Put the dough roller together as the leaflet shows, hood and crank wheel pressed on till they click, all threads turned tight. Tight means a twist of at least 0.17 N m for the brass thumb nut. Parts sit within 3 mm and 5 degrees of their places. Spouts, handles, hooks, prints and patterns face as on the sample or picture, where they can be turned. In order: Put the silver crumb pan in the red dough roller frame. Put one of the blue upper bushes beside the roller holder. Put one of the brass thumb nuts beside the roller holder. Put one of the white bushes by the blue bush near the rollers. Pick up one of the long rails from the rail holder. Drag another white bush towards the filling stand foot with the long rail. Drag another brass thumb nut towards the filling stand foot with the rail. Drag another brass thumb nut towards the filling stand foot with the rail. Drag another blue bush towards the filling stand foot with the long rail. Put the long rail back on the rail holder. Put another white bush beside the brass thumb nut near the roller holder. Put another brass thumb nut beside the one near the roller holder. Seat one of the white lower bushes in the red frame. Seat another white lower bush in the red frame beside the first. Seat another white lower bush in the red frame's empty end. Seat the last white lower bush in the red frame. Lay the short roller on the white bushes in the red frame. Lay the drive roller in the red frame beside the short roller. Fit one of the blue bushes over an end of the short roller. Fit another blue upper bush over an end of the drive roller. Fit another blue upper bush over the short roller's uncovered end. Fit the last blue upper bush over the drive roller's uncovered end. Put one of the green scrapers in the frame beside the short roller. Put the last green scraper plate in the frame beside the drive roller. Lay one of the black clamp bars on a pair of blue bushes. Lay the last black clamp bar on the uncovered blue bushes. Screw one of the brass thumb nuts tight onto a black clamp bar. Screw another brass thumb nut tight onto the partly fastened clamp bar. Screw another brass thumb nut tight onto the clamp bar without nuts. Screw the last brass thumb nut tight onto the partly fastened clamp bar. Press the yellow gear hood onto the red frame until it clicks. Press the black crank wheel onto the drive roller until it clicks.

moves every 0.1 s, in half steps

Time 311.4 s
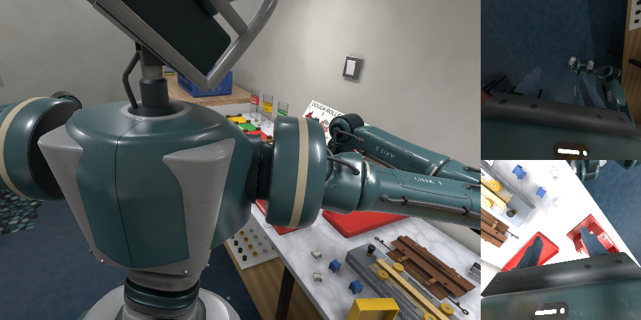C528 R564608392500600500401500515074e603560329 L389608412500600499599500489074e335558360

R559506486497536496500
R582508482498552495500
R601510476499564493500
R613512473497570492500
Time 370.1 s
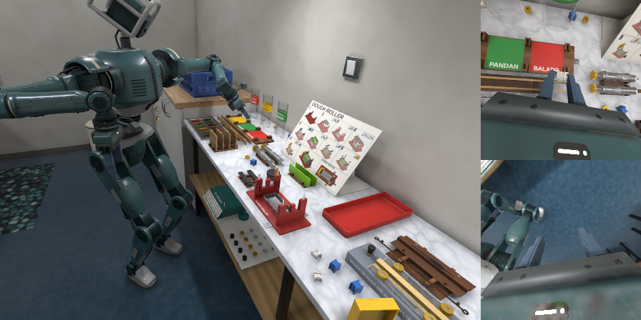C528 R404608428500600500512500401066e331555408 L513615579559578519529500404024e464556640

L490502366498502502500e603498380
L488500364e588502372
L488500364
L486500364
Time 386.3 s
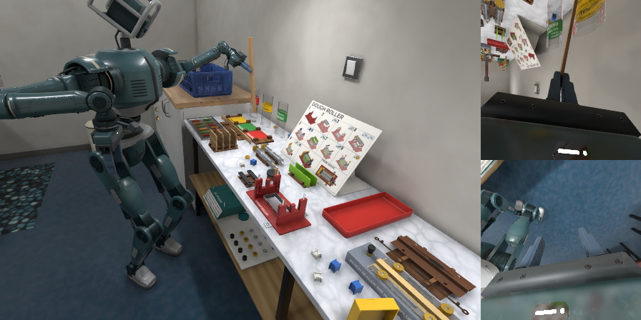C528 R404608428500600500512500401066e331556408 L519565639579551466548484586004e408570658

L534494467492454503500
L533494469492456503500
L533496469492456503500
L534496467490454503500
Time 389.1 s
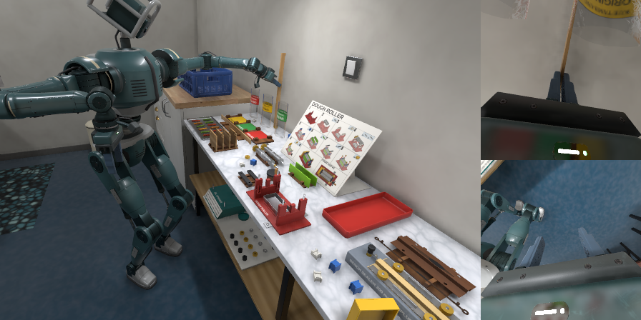C528 R404608428500600500512500401066e331556408 L561584640576556534459500591004e450555650

L510498481
hold
L500500500
hold
hold
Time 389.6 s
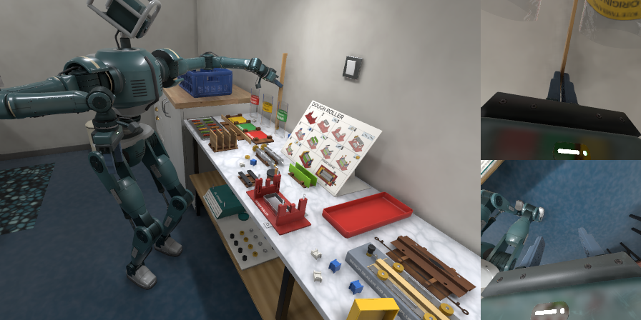C528 R404608428500600500512500401066e331556408 L562584637576556534459500591004e452555649

L502496496
L505490492
L505478494
L500468500
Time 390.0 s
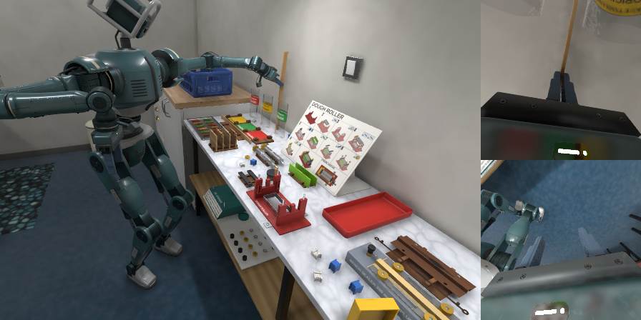C528 R404608428500600500512500401066e331556408 L563581636576556534459500591004e453555649

L498462502500506500500
L496462500502514498500
L496472496504526498500
L497482494506536497500
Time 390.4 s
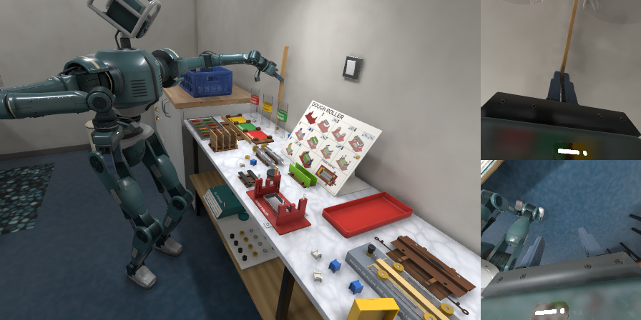C528 R404608428500600500512500401066e331556408 L562574636580555525471498596004e450554650

L497492492508544497500
L495498489508550497500
L493500489508552497500e466506517
Re500496500 L491500489509550495500e473508511
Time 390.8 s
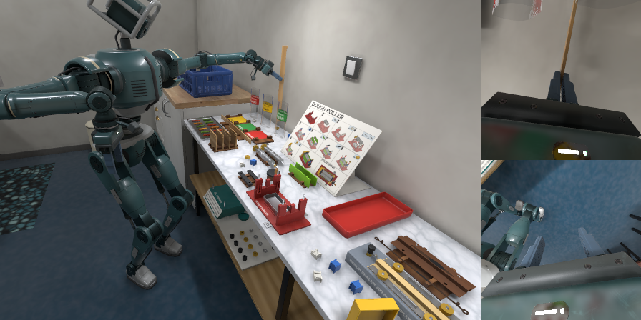C528 R404608428500600500512500401066e331556408 L561574634585552498506493600004e443555654

L493500489511548495500e481506508
L493500489508546497500e488502503
L491504491508544497500e496502500
L491502491508542497500e500502500
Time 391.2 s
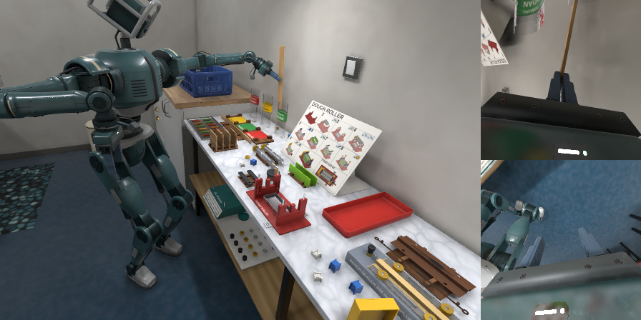C528 R404608428500600500512500401066e331555408 L559574632582551474538486592004e440556655

L489500489508544497500e508502497
L487502487508548497500
L487502489510552497500
L487502489511554495500
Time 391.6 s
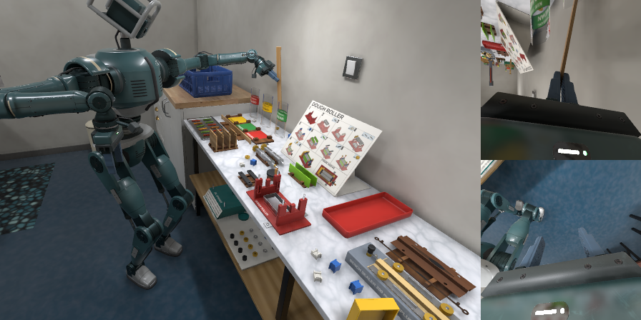C528 R404608428500600500512500401066e331555408 L557574630570552450566480572004e443556654

L485500488511554495500
L485502490509552495500
L487510493506542497500
L491520493506532497500
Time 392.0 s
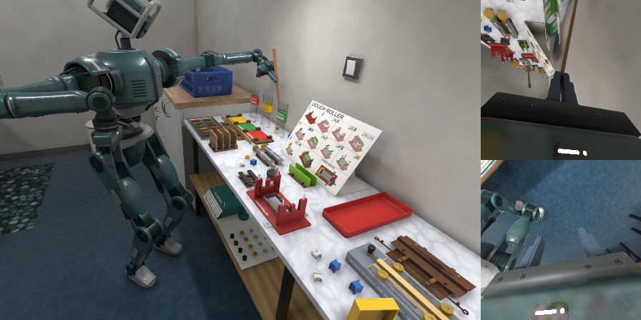C528 R404608428500600500512500401066e331555408 L554576628551553432586475545004e452554649

L494528497504518498500
L496530498
L498532500
L498532500
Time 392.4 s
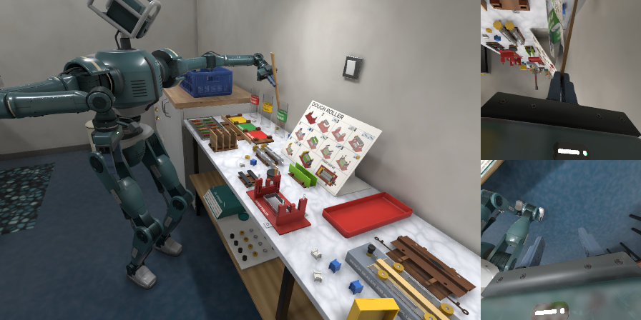C528 R404608428500600500512500401066e331555408 L553582627548554430588474540004e454555648

L496528500
L490520497
L479510492
L471504487
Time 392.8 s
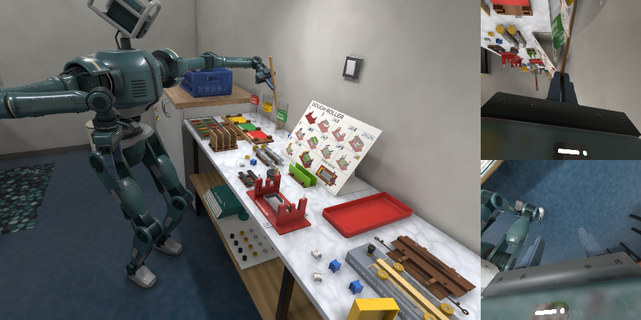C528 R404608428500600500512500401066e331555408 L550586626548554431588474540004e451555650

L467500485500502500500
L465500484
L465500484
L465500484
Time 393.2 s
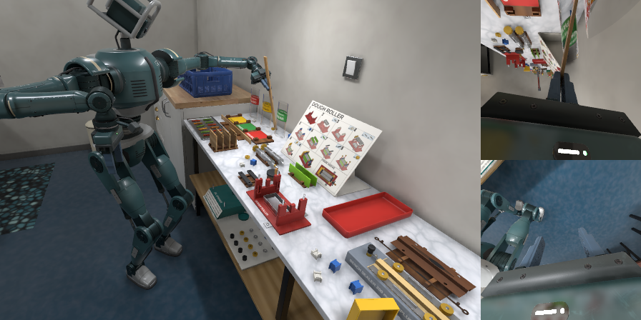C528 R404608428500600500512500401066e331555408 L543586623547554430588474540004e443556654

L465500484
Re500498500 L465500484500500502500e465510512
L465500484
L467498487
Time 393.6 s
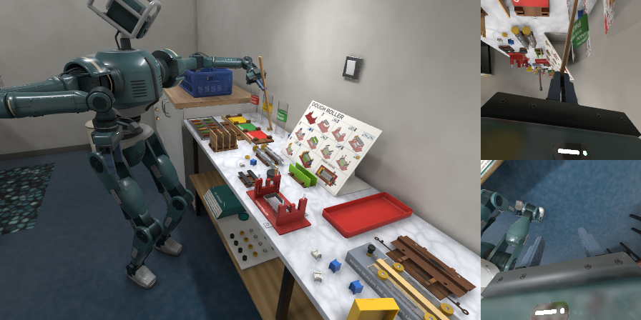C528 R404608428500600500512500401066e331555408 L536586620547554430588474540004e435557657

L479500492
hold
hold
hold
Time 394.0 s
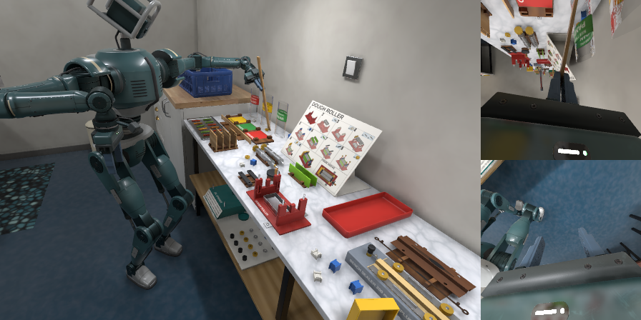C528 R404608428500600500512500401066e331555408 L534586619547554430588474540004e433557657

L496496500
L494490497
L498478500
L500464500
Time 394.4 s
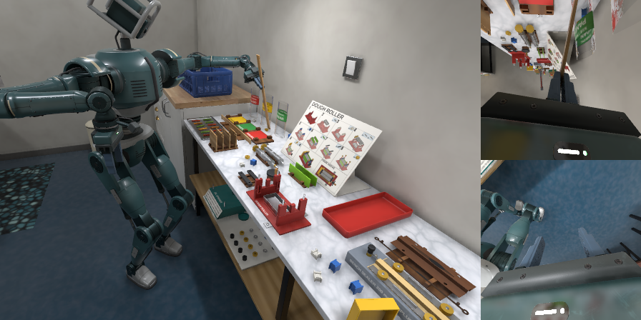C528 R404608428500600500512500401066e331555408 L533583619547554430588475540004e432557657

L496448498
L487440493
L467444485
L453452473
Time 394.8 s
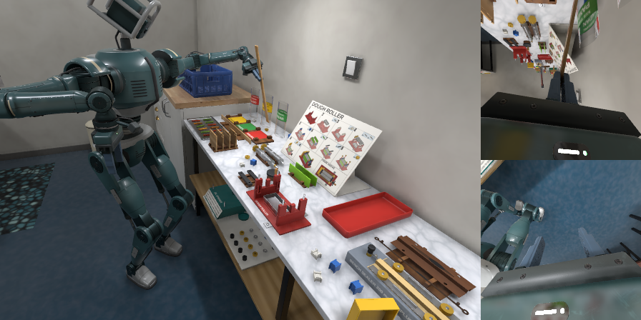C528 R404608428500600500512500401066e331555408 L529571616547554431588474540004e431557658

L460464458e476508503
L482478444
L516490423
L542500406
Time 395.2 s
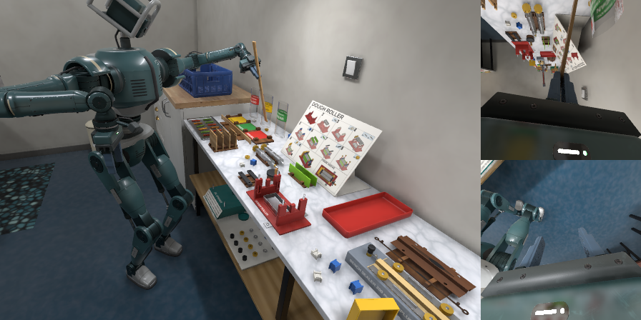C528 R403608428500600500512500401066e331554408 L528567603547554430588474540004e430557658

L559502394
L566502390
L569502393
L570504403
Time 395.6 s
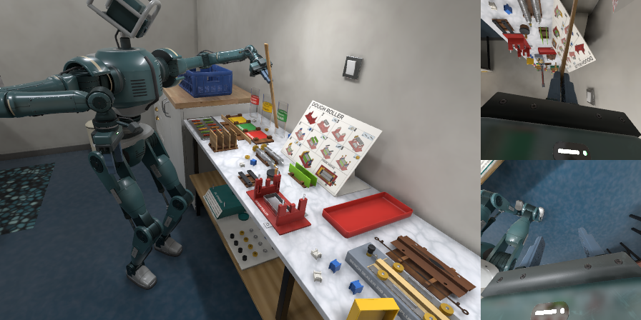C528 R404608428500600500512500401066e331554408 L541568580547554430588475539004e447554652

L570508429
L571510459
L569512493
L567514513
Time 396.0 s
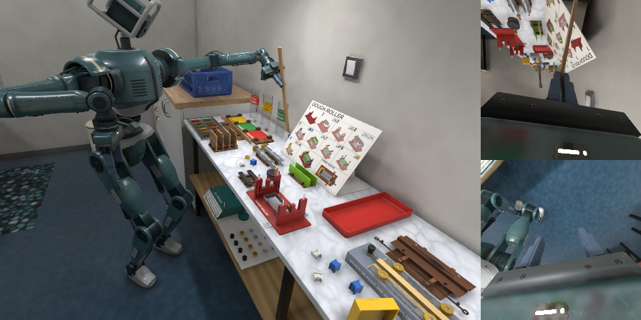C528 R404608428500600500512500401066e331554408 L556570573547554430588474539004e462553643

L564516525
L564516527
L562516526
L558518526
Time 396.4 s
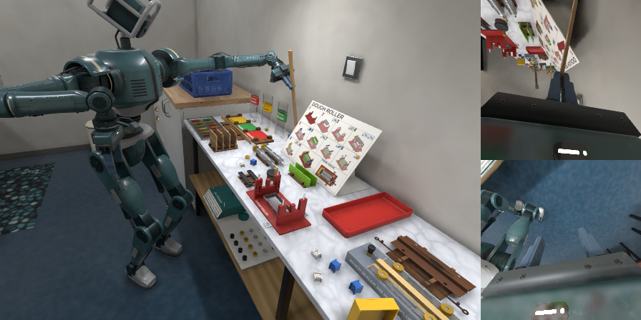C528 R404608428500600500512500401066e331554408 L569573579547554430588474539004e470554635

L544522521
L527526513
L514528505
L504530502e502504500
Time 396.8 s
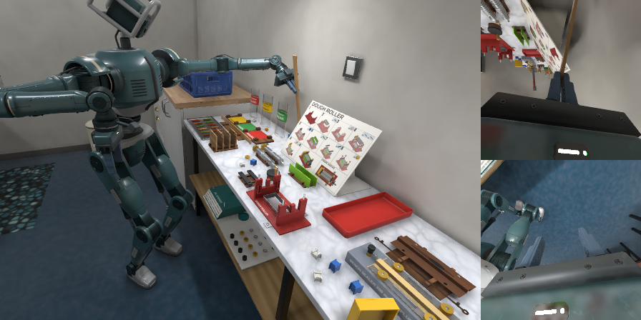C528 R404608428500600500512500401066e331554408 L574579581547554430588474540004e474556630

L502532502e498506502
L500532500e498510502
L494526497e493508507
L486516495
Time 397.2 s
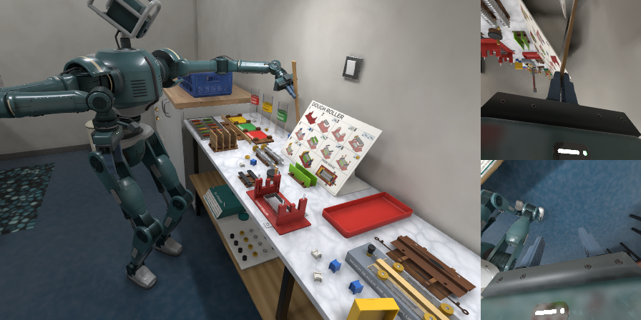C528 R404608428500600500512500401066e331555408 L574585581547554430588474540004e474557630

L477508492
L471504487
L467502485
L465500484
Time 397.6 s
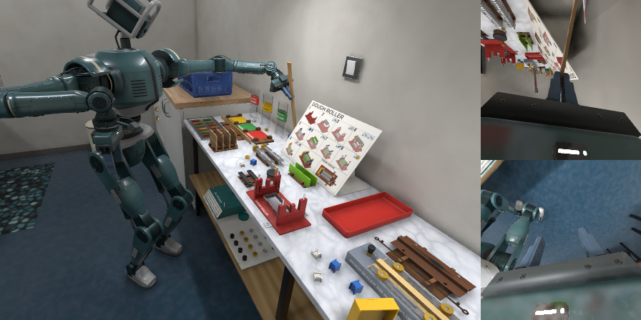C528 R404608428500600500512500401066e331555408 L568586578548554431588474540004e470557635

L463500484
L465498484
L465498484
L465500484
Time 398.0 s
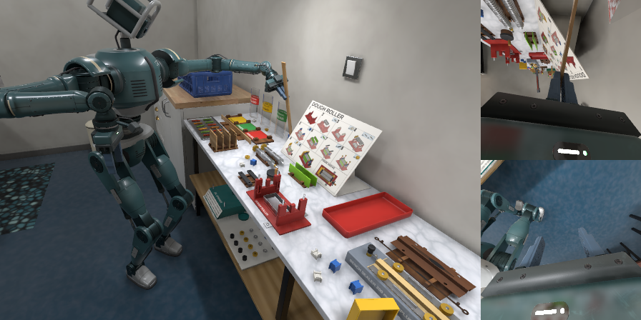C528 R404608428500600500512500401066e331555408 L560586575548554431588474540004e465557640

L465500484
L465500484
L465500484
L465500486
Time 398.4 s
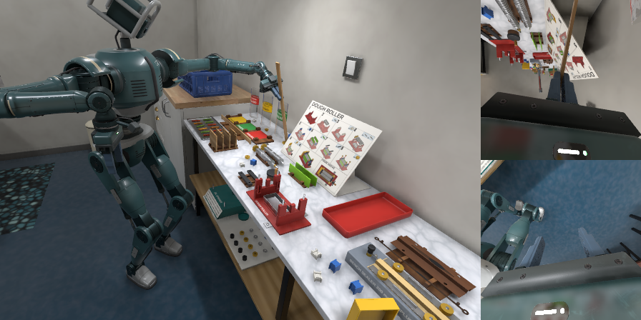C528 R404608428500600500512500401066e331555408 L553586572548554431588474540004e460556644

L465500484
L465500484
L465500484
L465500484
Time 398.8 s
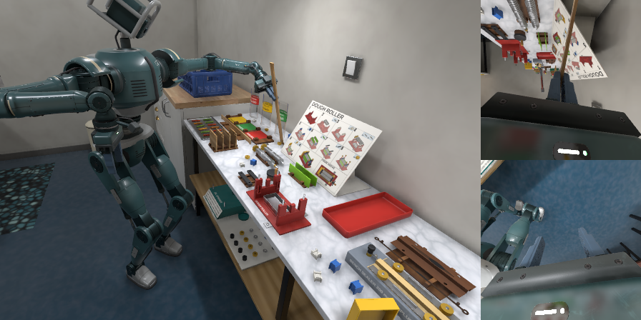C528 R404608428500600500512500401066e331555408 L546586568548554430588474540004e457556646

L465500484
L467500485
L479500490
hold
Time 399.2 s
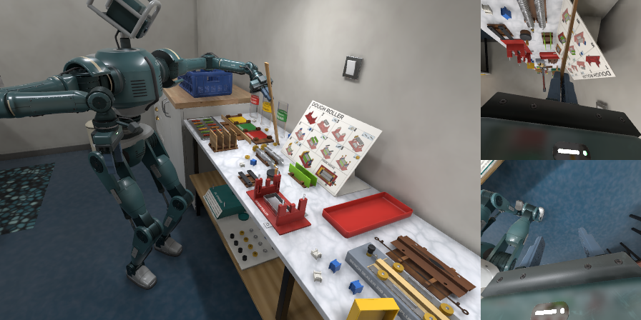C528 R403608428500600500512500401066e331555408 L540586566547554430588474540004e454556648

hold
hold
L494498497
L490494495
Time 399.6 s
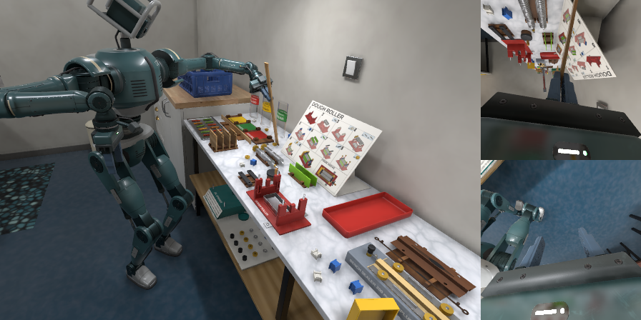C528 R404608428500600500512500401066e331555408 L540586566547554430588474540004e453556648

L494482497
L502468500
L502452502500498500500
L500444500498494500500
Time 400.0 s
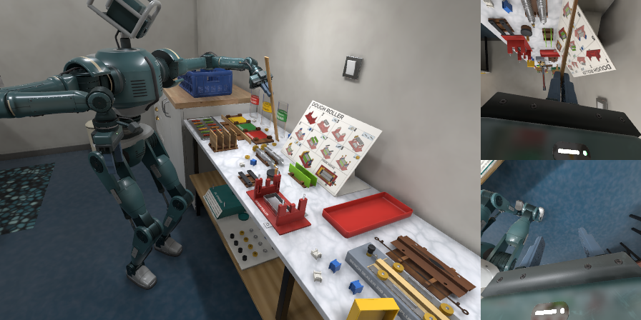C528 R404608428500600500512500401066e331555408 L539578566548554431588474541004e453555648

L506446503496480502500
L514458505494466503500
L519470508494458503500
L521482510492454503500
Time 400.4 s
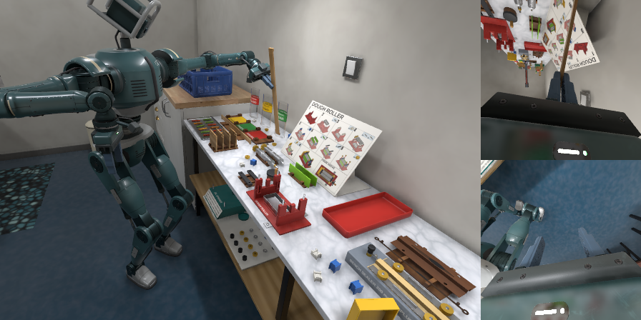C528 R404608428500600500512500401066e331555408 L542570567563553442575478562004e453554649

L523486510492450503500
L523488512490448503500
L525488515490446503500
L524488517490446503500e529490477
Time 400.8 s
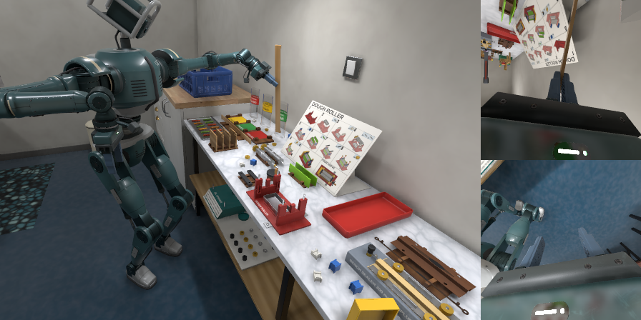C528 R404608428500600500512500401066e331555408 L547568570579551466548484586004e457554646

Re500502498 L522488516490446503500
L520486516490446503500
L520488516490446503500
L520488516490446503500e547484455
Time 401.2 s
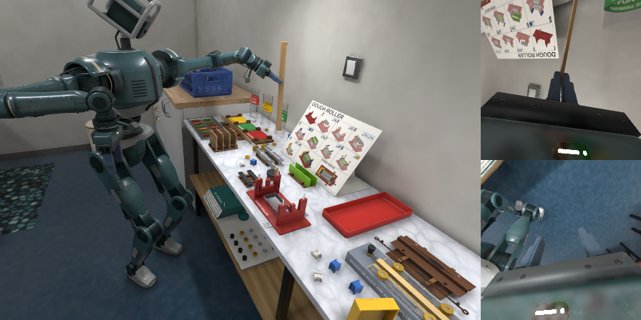C528 R404608428500600500512500401066e331555408 L552565573586551495511492599004e465553640

L520492516489446505500
L522492518491446505500
L530498523491448505500
L542502526492452503500
